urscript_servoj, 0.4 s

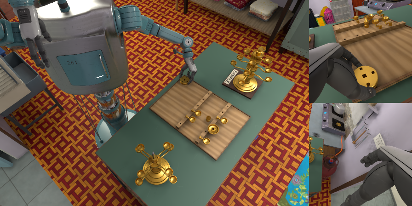R joints 148 20 -80 108 -69 100 -89, 287 -30 1455, 0 0 -100, 100 0 0, 96, tips 15 -12 123, 21 106 124, 4 106 125. L joints -47 8 59 78 105 -61 -52, 24 514 849, 32 -44 -84, -81 -59 1, 34, tips 16 -11 125, 15 -78 125, 7 -43 70. Torso joints 446. Base. Camera 865 263 1939, -54 3 -84, 15 99 -7
servoj([2.5750, 0.3523, -1.3954, 1.8774, -1.1968, 1.7424, -1.5583]) # right
rq_move(0) # right
set_thumb([0.015, -0.012, 0.123]) # right
set_index([0.021, 0.106, 0.124]) # right
set_middle([0.004, 0.106, 0.125]) # right
servoj([-0.8127, 0.1461, 1.0372, 1.3552, 1.8272, -1.0627, -0.9096]) # left
rq_move(163) # left
set_thumb([0.016, -0.011, 0.125]) # left
set_index([0.015, -0.078, 0.125]) # left
set_middle([0.007, -0.043, 0.070]) # left
set_torso([0.446])
set_base([0.000, 0.000, 0.0000])

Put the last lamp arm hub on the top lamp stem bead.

servoj([2.5747, 0.3550, -1.3951, 1.8794, -1.1967, 1.7424, -1.5586]) # right
servoj([-0.8761, 0.1264, 1.0566, 1.4864, 1.8245, -1.0577, -0.8155]) # left
rq_move(203) # left
set_thumb([0.016, -0.032, 0.122]) # left
set_index([0.017, -0.057, 0.121]) # left
set_middle([0.007, -0.043, 0.065]) # left
